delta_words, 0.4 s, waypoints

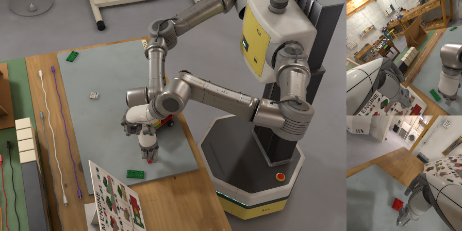R -27 1475 1059, 0 100 0, 32 0 -95, 22, tips 15 24 122, 17 78 123, 7 47 80, -11 44 71. L -62 1197 943, 0 100 0, 99 0 -14, 12, tips 16 -31 122, 18 -71 124, 7 -47 80, -11 -43 71. Base. Camera 1518, 3 76 65, 100 -4 0

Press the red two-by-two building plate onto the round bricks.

R down 16 close 8t501505500i501496500m500501499r500500500 L right 0t500500500i500500500m500500500r500500499 B500500500
